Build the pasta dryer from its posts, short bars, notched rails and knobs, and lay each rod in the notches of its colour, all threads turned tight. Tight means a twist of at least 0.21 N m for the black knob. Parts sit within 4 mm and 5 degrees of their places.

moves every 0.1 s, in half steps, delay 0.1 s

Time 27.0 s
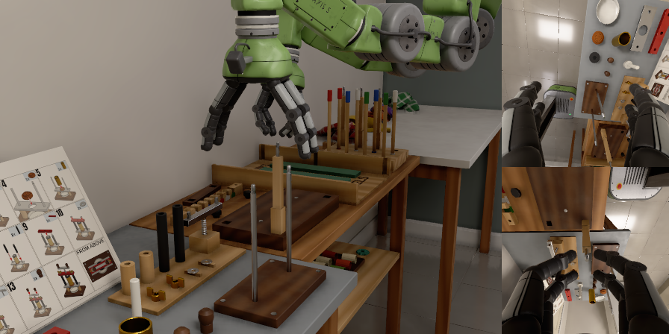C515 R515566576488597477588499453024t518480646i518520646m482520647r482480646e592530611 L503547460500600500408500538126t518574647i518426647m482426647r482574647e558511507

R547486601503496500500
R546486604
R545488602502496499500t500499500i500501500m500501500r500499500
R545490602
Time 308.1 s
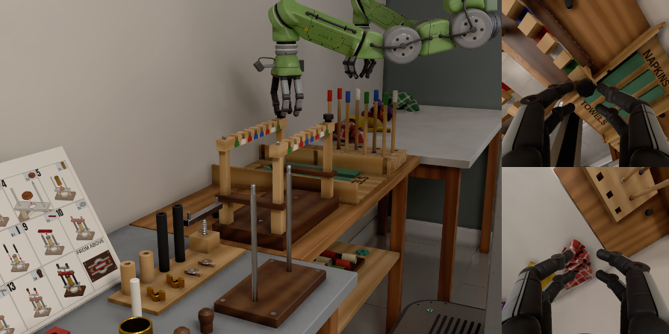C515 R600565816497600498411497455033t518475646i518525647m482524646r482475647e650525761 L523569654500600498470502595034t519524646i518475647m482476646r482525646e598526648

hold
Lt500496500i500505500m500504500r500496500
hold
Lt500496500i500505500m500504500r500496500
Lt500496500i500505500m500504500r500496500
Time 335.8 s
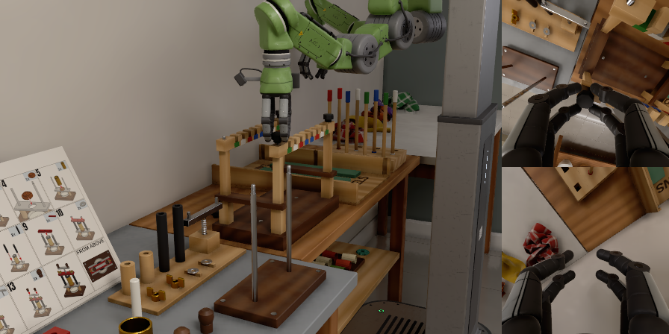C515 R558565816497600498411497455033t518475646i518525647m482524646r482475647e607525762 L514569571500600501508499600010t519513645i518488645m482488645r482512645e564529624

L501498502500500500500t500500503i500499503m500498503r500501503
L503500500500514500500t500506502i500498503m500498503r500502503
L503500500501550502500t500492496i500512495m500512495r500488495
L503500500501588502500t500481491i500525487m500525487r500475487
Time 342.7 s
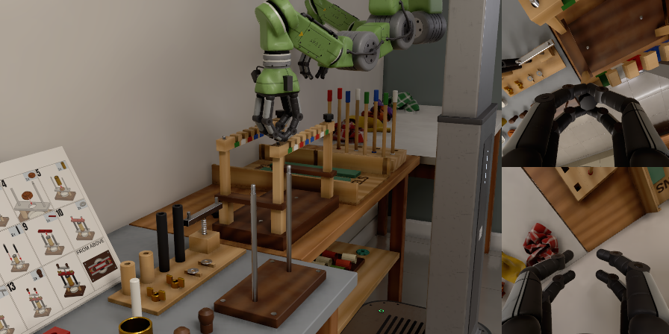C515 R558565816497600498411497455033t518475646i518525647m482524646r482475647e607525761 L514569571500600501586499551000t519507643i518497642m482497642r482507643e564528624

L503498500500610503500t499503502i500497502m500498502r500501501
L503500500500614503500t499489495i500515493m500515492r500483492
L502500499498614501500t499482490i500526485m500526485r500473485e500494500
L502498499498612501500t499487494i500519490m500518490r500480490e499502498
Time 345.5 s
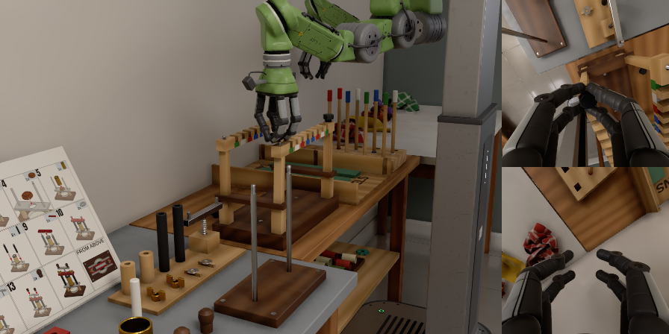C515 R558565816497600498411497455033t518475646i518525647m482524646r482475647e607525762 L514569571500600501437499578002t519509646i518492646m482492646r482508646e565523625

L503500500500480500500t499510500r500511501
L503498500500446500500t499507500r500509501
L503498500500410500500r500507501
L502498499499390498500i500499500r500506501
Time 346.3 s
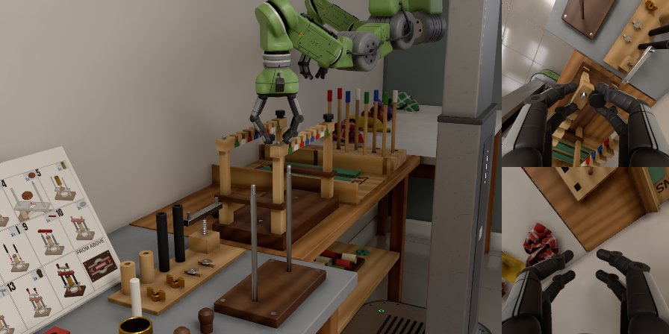C515 R558565816497600498411497455033t518475646i518525647m482524646r482475647e607525762 L514569571500600501400500499027t519523647i518480647m482480647r482524647e564528624

L503500500500388500500t499491497i500513496m500513496r500485496e500498500
L503498500499386498500t499495499i500506498m500506498r500491498e500498500
L503498500500386497500t499499501i500499501m500499501r500500501e499500498
L500498500500386500500t500501501i500494502m500494502r500506502e498500497
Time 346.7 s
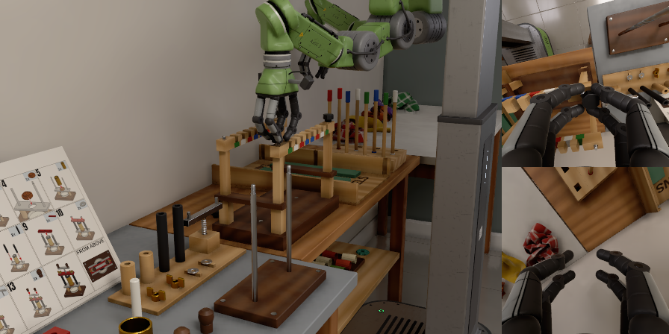C515 R558565816497600498411497455033t518475647i518525647m482524646r482475647e607525761 L514569571500600501441501419007t519515644i518492643m482492643r482508643e564528625

L502500499500386500500t500502500i500493502m500493502r500507502e500500500
L503500500500386500500t500502500r500507502e499500498
L503498500502386499500i500496501m500496501e499498498
L503498500502386499500i500497501m500497501r500505501e499498498
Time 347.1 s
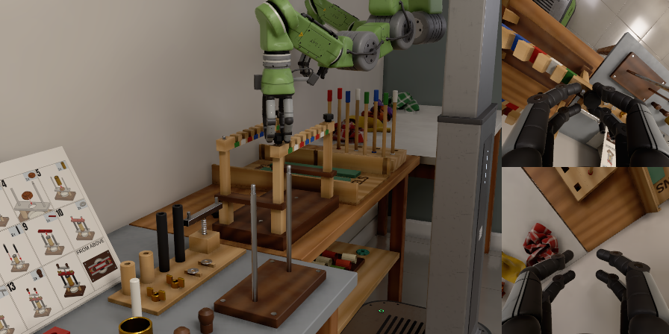C515 R558565816497600498411497455033t518475647i518525647m482524646r482475647e607525761 L514569571500600501520501402017t519518645i518485645m482485645r482513644e564528625

L503498500499386498500t499500500i500497501m500497501r500504501e499500498
L503500500499388498500t499501501e500500500
L502500499500388500500t499497500i500503500m500503500r500498500e499500498
L502498499500386500500t499492498i500510497m500510497r500492498e499498498
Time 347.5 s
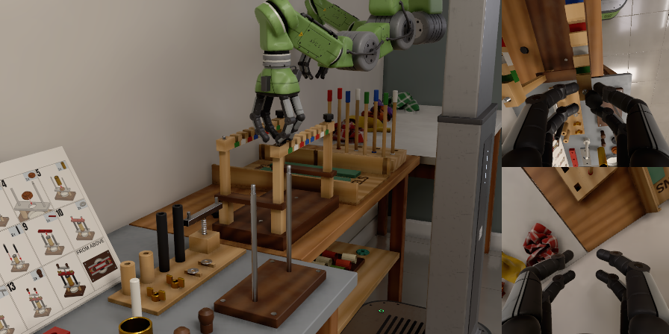C515 R558565816497600498411497455033t518475647i518525647m482524646r482475647e607525761 L514569571500600501586500448021t519519646i518482646m482482646r482517645e564528625

L503498500500386500500t499487495i500520493m500520493r500483494e499500498
L503498500502386499500t499481492i500527487m500527487r500475488e499500498
L503500500502394499500t499481491i500526486m500526486r500475486e498500497
L500500500500432500500t499481490i500525485m500526484r500473484
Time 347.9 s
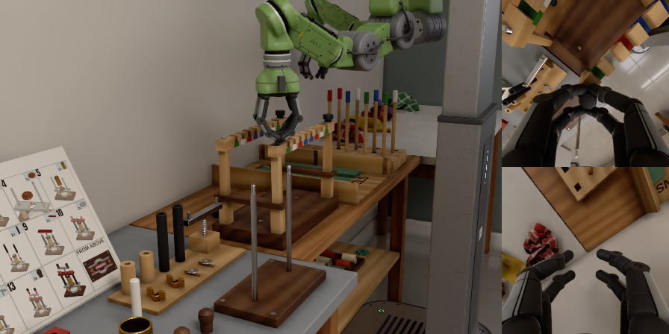C515 R558565816497600498411497455033t518475646i518525647m482524646r482475647e607525761 L514569571500600501596499529000t519510643i518497641m482496642r482507643e564528624

Lt499480489i500525484m500527483r500471482
L500498500500500500500i500525484
L500498500500514500500m500527483
L500500500501548502500r500470482
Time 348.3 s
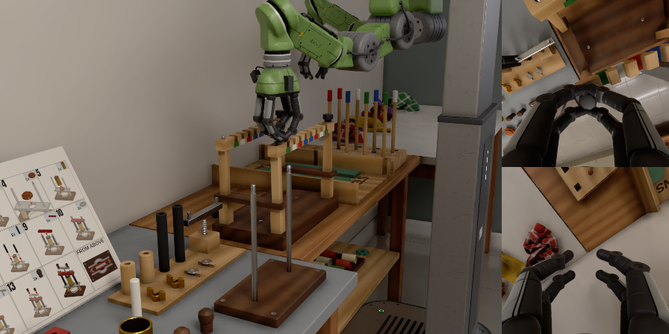C515 R558565816497600498411496455033t518475646i518525647m482524646r482475647e607525762 L514569571500600501583499556000t519509643i518499641m482497642r482507643e564528624

L501500502500584503500t499505503i500492505m500493504r500505503
L501500502500604503500t499502503r500502503
L501500502500610500500r500502503
L502498499500608500500t499497499i500503499m500504499r500496499e500490500
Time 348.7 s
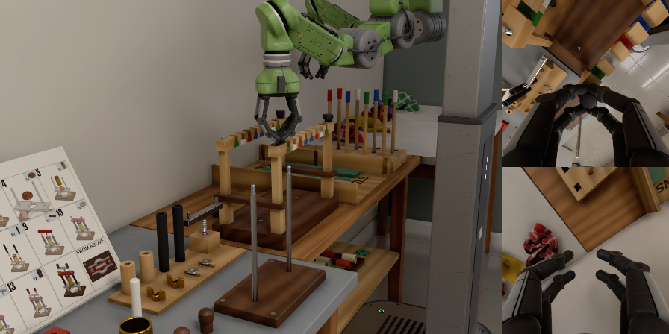C515 R558565816497600498411497455033t518475647i518525647m482524646r482475647e607525762 L514569571500600501600500507001t519511646i518495645m482494645r482509645e565526625

L503498500501606502500t499487494i500519491m500519491r500482491e500498500
L503500500500606503500t499481490i500526485m500526485r500474485
L502498499500608503500t499486493i500519489m500519489r500480489e501498502
L503500500500606500500t499489495i500514492m500515492r500483492e499502498
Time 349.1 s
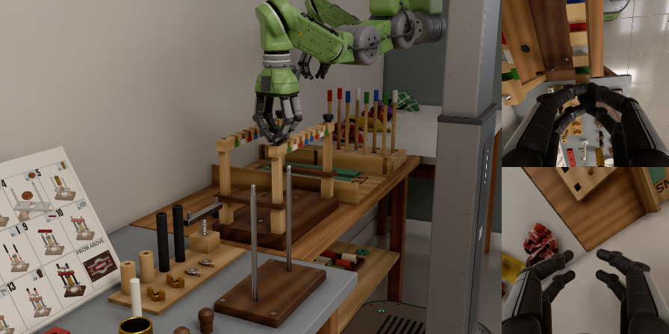C515 R558565816497600498411497455033t518475646i518525647m482524646r482475647e607525762 L514569571500600501576501435000t519508645i518497644m482496644r482507645e565524625

L503498500500606500500t499492496i500511494m500512494r500486493e499502498
L503500500500608500500t499493497i500510495m500510495r500488495e500500500
L503500500500608503500t499494497i500508496m500509496r500489495e500500500
L503498500500606503500t499495498i500508497m500508497r500490496e500500500
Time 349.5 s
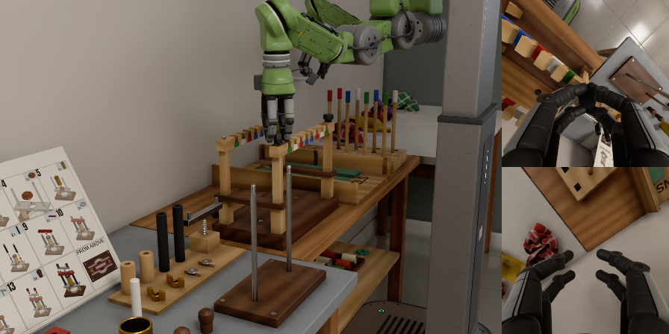C515 R558565816497600498411497455033t518475646i518525647m482524646r482475647e607525762 L514569571501600501508501400000t519508645i518496644m482496644r482507645e565524625

L503498500500606503500i500507497m500507497r500491496e500500500
L503498500500608500500t499495498i500506497e499502498
L503500500500608500500m500506497r500492497
Re500498500 L503500500500606503500t499496498i500505498r500493497e500500500
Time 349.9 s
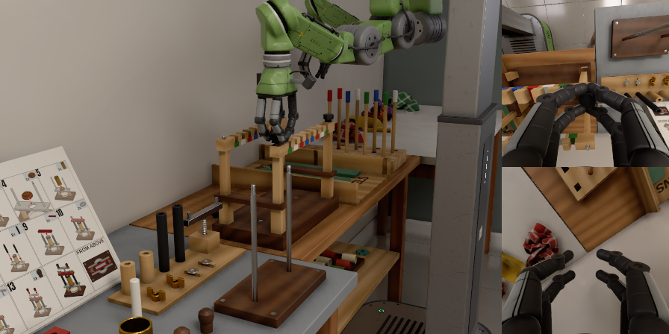C515 R558565816497600498411497455033t518475647i518525647m482524646r482475647e607525762 L514569571500600501435501424000t519509645i518496645m482495645r482507645e565524625

L503500500500606503500i500504498m500505497
L503500500500606500500t499497499m500505498r500494497
L501498502500608500500
L504498502500608503500t499496499i500505498r500493497
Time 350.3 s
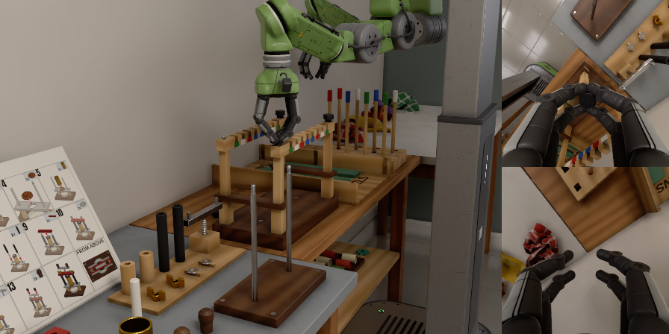C515 R558565816497600498411497455033t518475647i518525647m482524646r482475647e607525761 L514569571500600501400500491000t519509645i518496644m482495645r482507645e565523625

L504498502500606503500
L503498500500606503500
L502498499500600500500i500504499m500504498r500494498
L502500499500564500500t499497499i500503499r500495499
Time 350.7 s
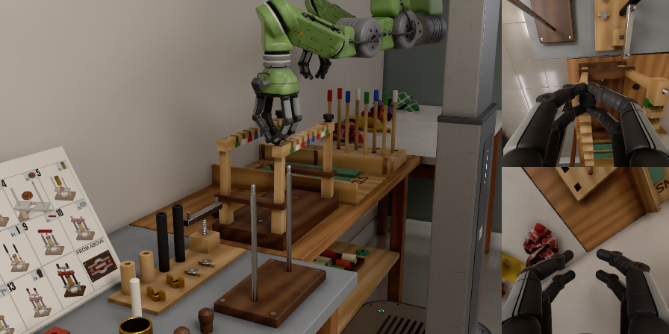C515 R558565816497600498411497455033t518475647i518525647m482524646r482475647e607525761 L514569571500600501423499564000t519509646i518496645m482495645r482507645e565520626

L502500499500524500500t499498499i500502499m500502499r500496499
Lt499499499i500501499m500501499
L504498499t499499500i500500499m500501500r500498499
Lt499500500i500502500m500503500
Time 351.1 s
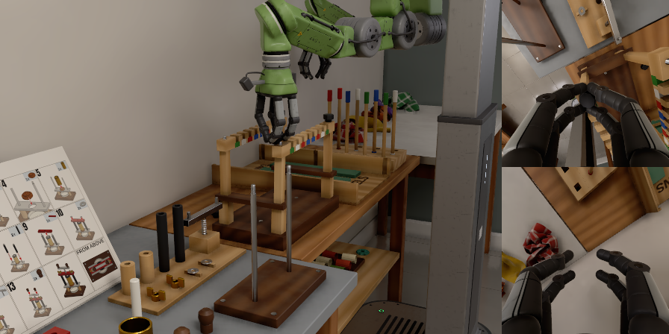C515 R558565816497600498411497455033t518475646i518525647m482524646r482475647e607525761 L514569571500600501444499583000t519509646i518495645m482494645r482508646e565520626

Lt499499500i500503500
Lt499502500i500499501m500499500r500501500e500508500
L503500500500498500500t499507500i500491501m500491500r500507500
L503498500500494500500t499510501i500485501m500486501r500511501
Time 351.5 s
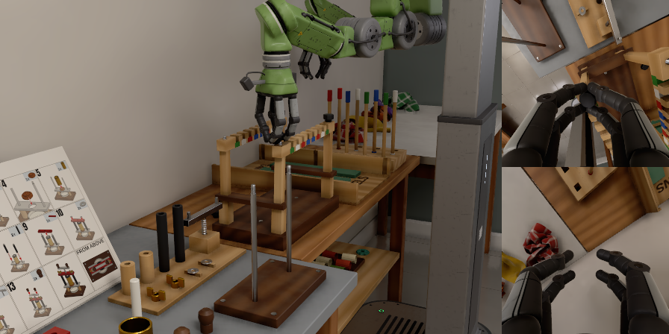C515 R558565816497600498411497455033t518475647i518525647m482524646r482475647e607525761 L514569571500600501444499583000t519510646i518495646m482495646r482509646e565520626

L503498500500482500500t499509501m500487501r500512501
L503500500500448500500t499506500r500510500
L503500500500414500500i500496500r500507500
L501498502500396500500r500506500
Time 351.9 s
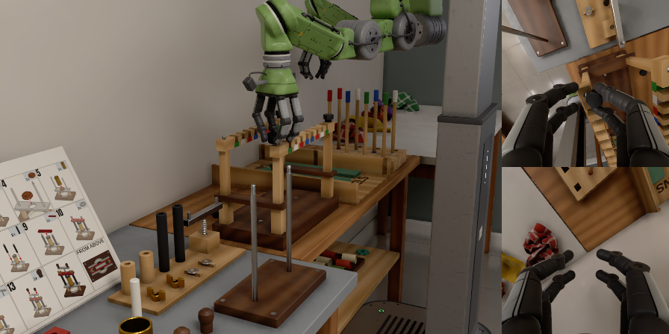C515 R558565816497600498411497455033t518475646i518525647m482524646r482475647e607525762 L514569571500600501430499571024t519521647i518481647m482481647r482519646e565522625

L502498499500394500500t498500500
L502498499502392499500i500501500m500501500
L503500500502392499500t499495499i500507498m500507498r500493499
L503500500499392498500t499491497i500513496m500512496r500486496
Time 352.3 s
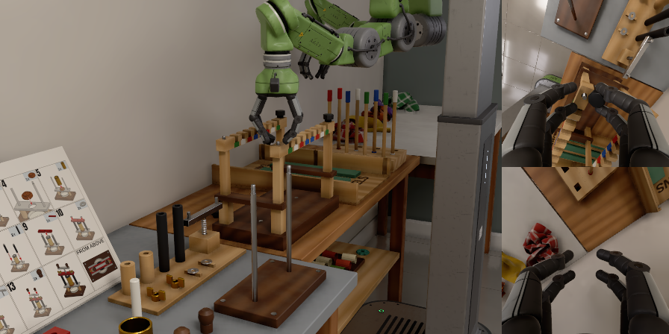C515 R558565816497600498411497455033t518475646i518525647m482524646r482475647e607525762 L514569571500600501400500503027t519522647i518480646m482480647r482524646e564526625

L503498500499394498500t500490497i500514495m500514495r500483495e497504500
L503498500502394499500t499495499i500506498m500506498r500490498
L503498500502394499500t499500501i500498501m500498501r500498501e498498497
L502500499500394500500t499503501i500493502m500494502r500505502e499498498
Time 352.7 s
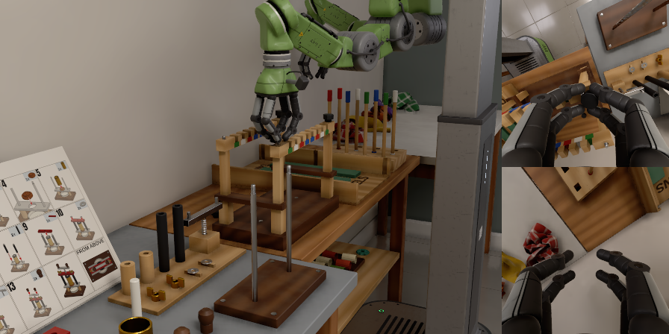C515 R558564816497600498411497455033t518475647i518525647m482524646r482475647e607524761 L514569571500600501427501431004t519513644i518493642m482493642r482509642e564528624

L502498499499394498500t499503501i500493502m500493502r500507502e500496500
L503500500500392497500t499503501i500494502m500494502r500507502e499500498
L503498500502392499500i500496502e499502498
L501498502500392500500t499501500i500497501m500497501r500504501e500500500
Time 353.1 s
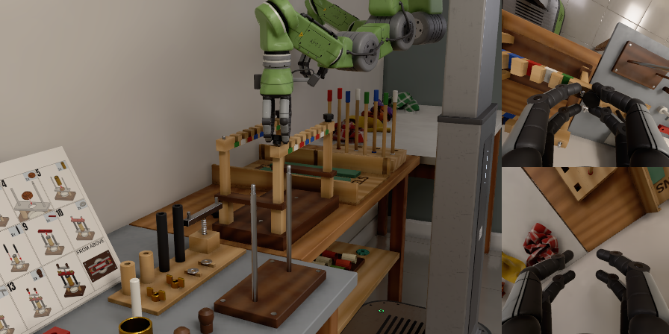C515 R558565816497600498411497455033t518475646i518525647m482524646r482475647e607524761 L514569571501600501497501400016t519517646i518485645m482486645r482513644e564528624

L503498500500394500500t499501500i500498501m500497501e500498500
L503500500500394500500i500498500r500504501e500500500
L503500500500392500500e499502498
L503498500500392497500e499500498
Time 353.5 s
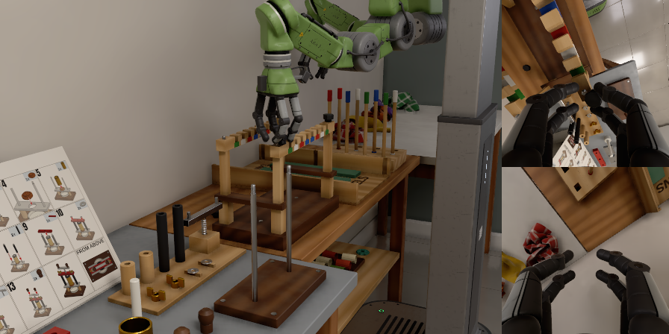C515 R558565816497600498411497455033t518475647i518525647m482524646r482475647e607524761 L514569571500600501568501426021t519520647i518483646m482482646r482516645e564528624

L503498500502394499500t499496499i500503499m500504499r500498500e499500498
L503498500500394500500t499492498i500509498m500509497r500492498e499500498
L503500500500392500500t499486496i500519494m500519494r500485495e500502500
L503498500499392498500t499481492i500527488m500526488r500477489e499498498
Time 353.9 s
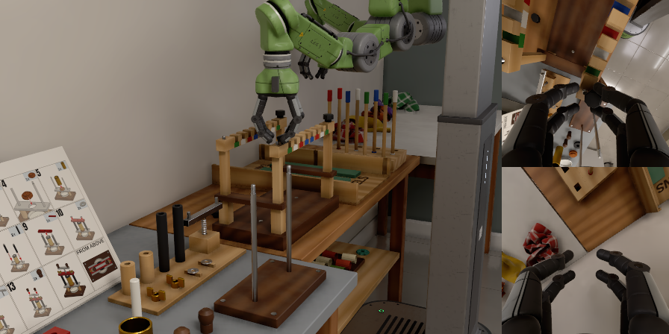C515 R558565816497600498411497455033t518475646i518525647m482524646r482475647e607525761 L514569571500600501600500496016t519517646i518485645m482485645r482514645e564529624

L503498500500400500500t499479489i500529484m500529484r500474485e499498498
L500498500500438500500t499480489i500526484m500528483r500473484
Lt499480489i500525484m500527483r500472483
L500500500500500500500i500525484
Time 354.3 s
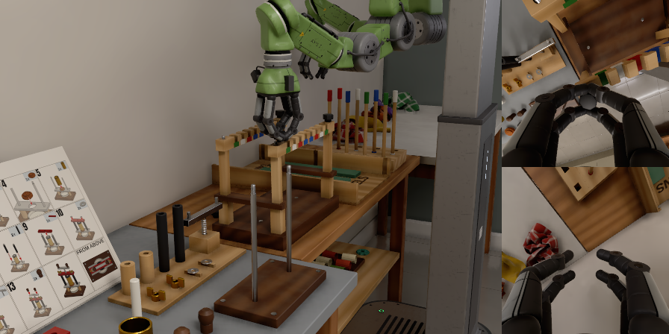C515 R558565816497600498411496455033t518475647i518525647m482524646r482475647e607525761 L514569571500600501582499558000t519508643i518498641m482497642r482507642e564529624

L502500499500512500500t499479489m500527482r500471483
L502500499501548502500t499502503i500493505m500493504r500503504
L502500499501588502500
L501500502500606503500t499495498i500507498m500508497r500491497
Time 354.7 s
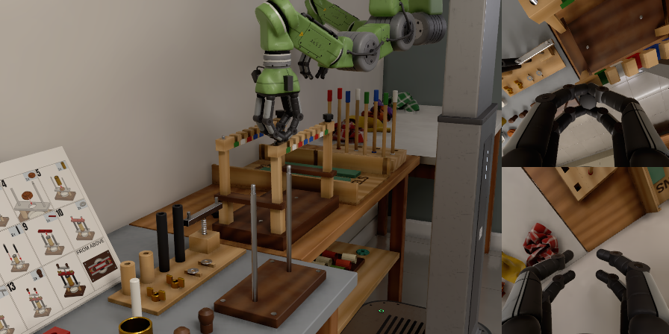C515 R558565816497600498411497455033t518475647i518525647m482524646r482475647e607524762 L514569571500600501589499546000t519508645i518497643m482496643r482507644e564528624

L501500502498608501500t499483491i500522487m500524487r500477487
L503498500498608501500m500523487e501494502
L503498500500610500500t499488495i500516492m500516492r500483492e499502498
L503498500501610502500t499491496i500512494m500513494r500486494
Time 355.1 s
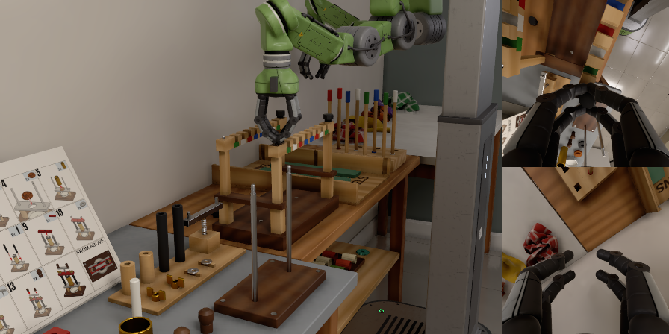C515 R558565816497600498411497455033t518475646i518525647m482524646r482475647e607525761 L514569571500600501596500471000t519507645i518496644m482496644r482507644e565525625

L502498499501608502500t499493497i500510495m500510495r500489495e500496500
L503500500500608500500t499494497i500508496m500508496r500491496e501502502
L503500500498608501500t499496498i500505498m500506497r500493497e501504502
L503498500500610503500t499497499i500504499m500504498r500495498e501500502
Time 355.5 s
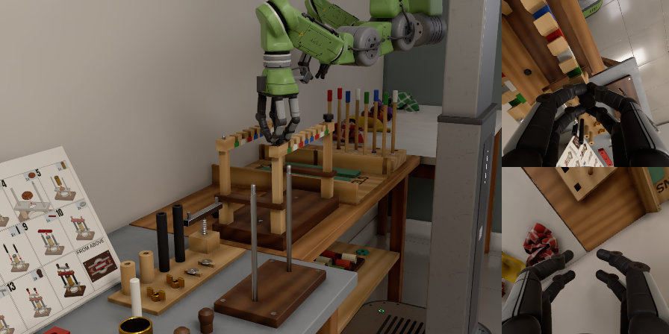C515 R558565816497600498411497455033t518475646i518525647m482524646r482475647e607525762 L514569571500600501546501411000t519508645i518496644m482496645r482507645e565525625

L503498500501610502500t499498499i500503499m500503498r500496498e499498498
L502498499500608500500m500503499r500496499e500500500
L502500499498610501500t499498499i500502499m500503499r500497499e500502500
L503500500500610503500e501502502
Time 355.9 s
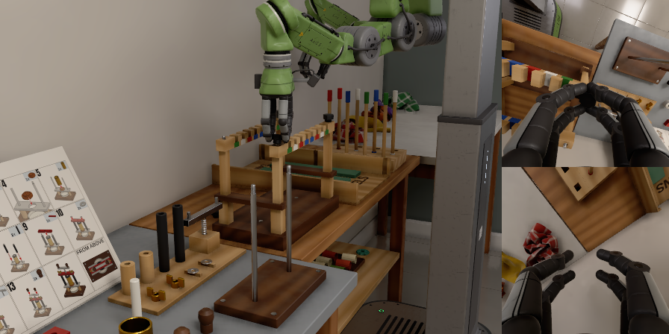C515 R558565816497600498411497455033t518475647i518525647m482524646r482475647e607525762 L514569571500600501469501405000t519508645i518495645m482495645r482507645e565525625

L503498500501608502500m500502499e501500502
L503498500500610500500e500502500
Re500498500 L501500502498610501500t499499499r500497499e500506500
L501500502500608503500
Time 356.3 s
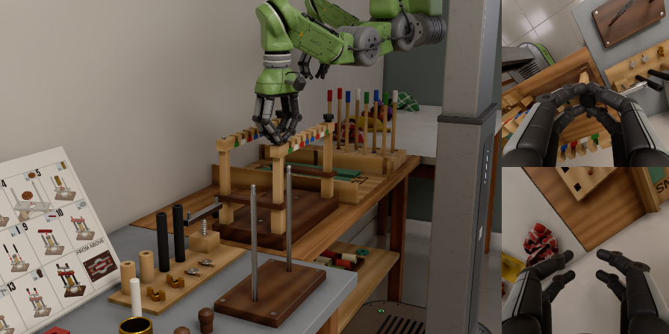C515 R558565816497600498411497455033t518475647i518525647m482524646r482475647e607525762 L514569571500600501410501456000t519508645i518495645m482494645r482508645e565525625

Re500496500 L504500502501608502500t499498499m500503499e500498500
L504500502500610500500t499496499i500504498m500505498r500494497e501500502
L503498500498610501500t499495498i500506497m500507497r500492496e500498500
L503498500501610502500e500494500
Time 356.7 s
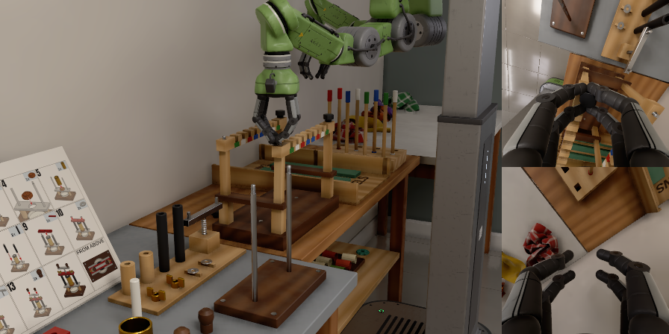C515 R558565816497600498411497455033t518475646i518525647m482524646r482475647e608524761 L514569571500600501406500533000t519509645i518495645m482495645r482508645e565525625

L503498498501602502500i500505498m500506498r500494498
L503498498498564501500t499496499m500505498
L503500500498524501500
L503500500t499497499i500504499m500504498r500494498
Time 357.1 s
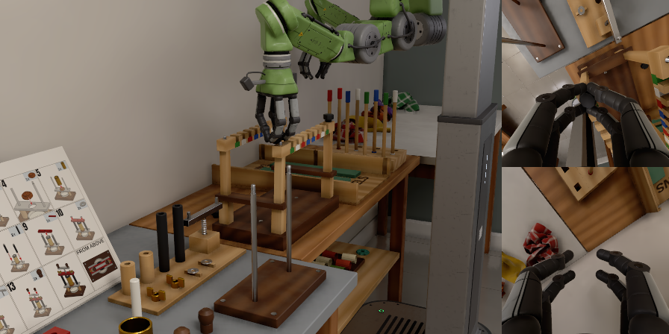C515 R558565816497600498411497455033t518475647i518525647m482524646r482475647e608524761 L514569571500600501447499585000t519508645i518495645m482495645r482508645e565523625

Lt499498499i500502499m500502499r500496498
Lm500501499
Lt499502500i500498500m500498500r500500499
L504500499500498500500t499508501i500490501m500491501r500507501
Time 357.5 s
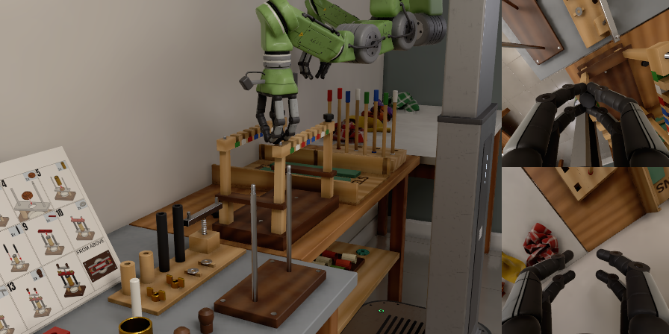C515 R558565816497600498411497455033t518475646i518525647m482524646r482475647e608524761 L514569571500600501449499586000t520508646i518495645m482494645r482508645e565523626

L503498500500492500500t499511501i500486502m500486502r500512502
L503498500500482500500t499510500i500487501r500512501
L502498499502448499500t499507500i500492501r500511501
L502500499502414499500m500497500r500509501
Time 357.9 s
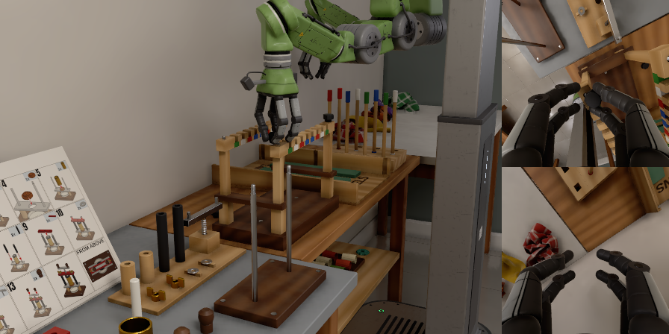C515 R558565816497600498411497455033t518475646i518525647m482524646r482475647e608524761 L514569571500600501443499582021t519519647i518483646m482483647r482516646e565524626

L501500502500396500500t498502500r500507501
L501500502500394500500t498500500
L502498499500394500500t499497499i500504499m500504499r500496499e498510497
L503498498500392497500t499493498i500510497m500509497r500489497
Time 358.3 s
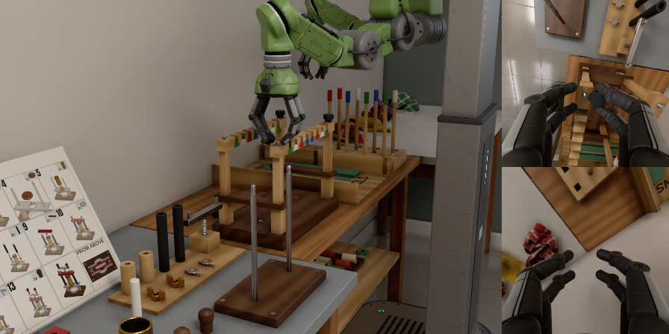C515 R558565816497600498411497455033t518475647i518525647m482524646r482475647e608524761 L514569571500600501404499527028t519524647i518480647m482480647r482524647e564528625

L503498500500392497500t499489497i500515495m500515495r500483495e498502497
L503500500500394500500e500500500
L503498500500394500500t499495499i500503499m500503499r500495499e500498500
L503498500500392500500t499500501i500495502m500495502r500504502e499500498
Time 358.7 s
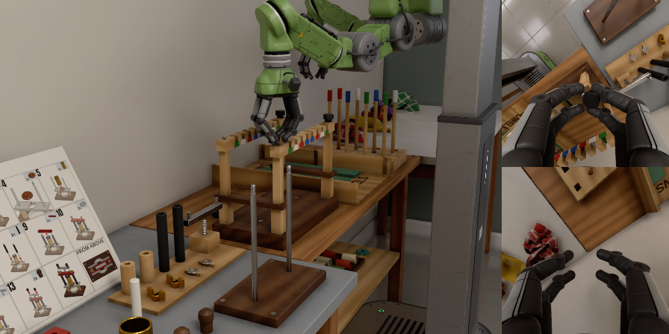C515 R558565816497600498411497455033t518475647i518525647m482524646r482475647e608524761 L514569571500600501412501452006t519514644i518492643m482493643r482508642e564528624

L503498500499392498500t499503501i500492502m500493502r500507502e499500498
L503500500500394497500t499503501i500493502m500493502r500508503e499498498
L503500500502394499500t499502501i500495502m500494502e499498498
L502500499500394500500t499501500i500496501r500506502e499500498
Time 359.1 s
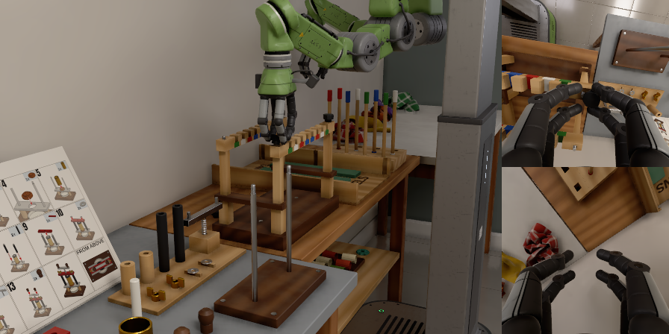C515 R558565816497600498411497455033t518475646i518525647m482524646r482475647e608524761 L514569571500600501472501404015t519517646i518487644m482487644r482512644e564528624

L502498499500392500500i500497501m500497501e500500500
L503498500500392500500t499500500e499500498
L503500500502394499500i500498500m500498500r500504501e499500498
L503500500502394499500t499500500i500498500e499500498
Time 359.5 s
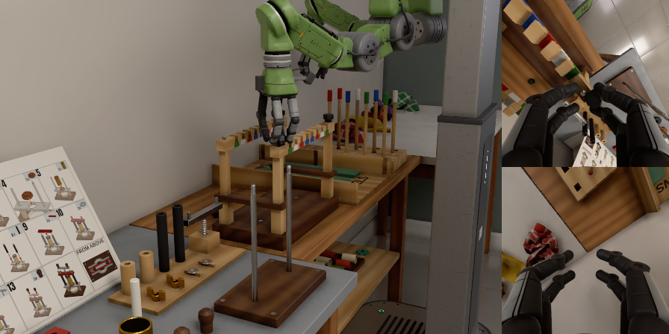C515 R558565816497600498411497455033t518475646i518525647m482524646r482475647e608524761 L514569571500600501548501412021t519520646i518483646m482483646r482515645e564528624

L503500500499392498500r500504501e500498500
L503500500499392498500t499496499i500504500m500504500r500499501e500500500
L501498502500392500500t499492498i500510498m500509498r500493499e499500498
L503498500500392500500t499486496i500520494m500520494r500484495e499500498
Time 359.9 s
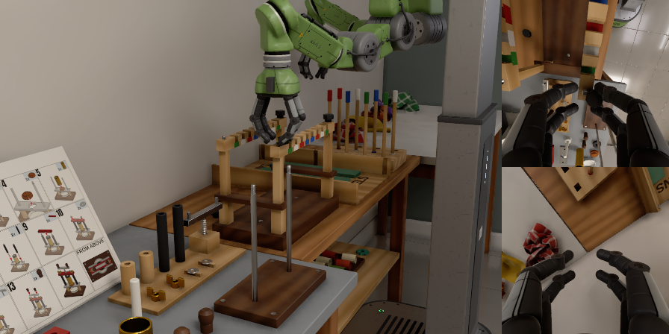C515 R558565816497600498411497455033t518475646i518525647m482524646r482475647e608524761 L514569571500600501596500471022t519520647i518482646m482482646r482516645e564528625

L502500499500394500500t499480492i500527487m500527487r500476488e499500498
L502500499500400500500t499478489i500528484m500529483r500473484e499500498
L500500500500436500500t499479489i500526484m500529482r500472483
Lt499480489m500529482r500472482
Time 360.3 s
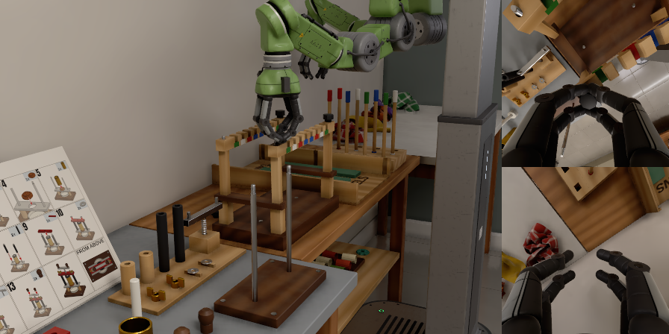C515 R558565816497600498411496455033t518475646i518525647m482524646r482475647e608524761 L514569571500600501589499545000t519509644i518498641m482496642r482506643e564528624

L500498500500500500500t499480489i500525484r500471482
L503498500501514502500
L503498500501550502500t499504503i500492505m500494504r500505504
L502500499500590500500t499501503r500503504
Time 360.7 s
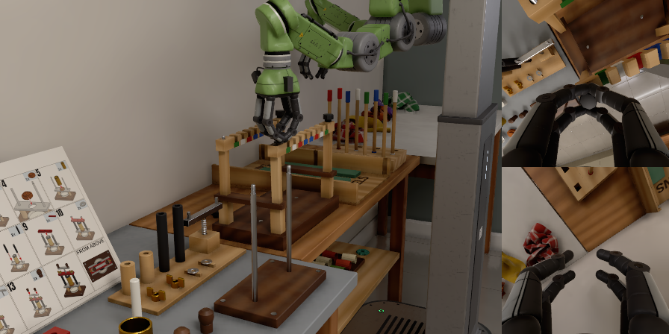C515 R558565816497600498411497455033t518475646i518525647m482524646r482475647e608524761 L514569571500600501586499551000t519508644i518498641m482497643r482506643e564528624

L500500500498610501500t499502501i500496503m500499501r500501501
L503500500500614503500t499489495i500514494m500515493r500484493e502490503
L503500500501614502500t499482491i500525486m500525486r500475486e500498500
L503498500500614500500t499487494i500518490m500518490r500481490
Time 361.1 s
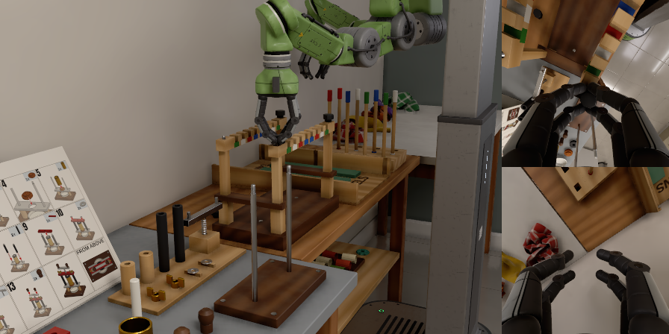C515 R558565816497600498411497455033t518475646i518525647m482524646r482475647e608524761 L514569571500600501598500481000t519509645i518495645m482495645r482507645e565526625

L502498499498614501500t499491496i500514493m500516492r500485493e501498502
L503500500500614503500t499494497i500509495m500510495r500489495e501502502
L503500500501614502500t499496498i500506497m500507497r500492497e499502498
L503498500500614500500t499497499i500504498m500505498r500493498e500498500
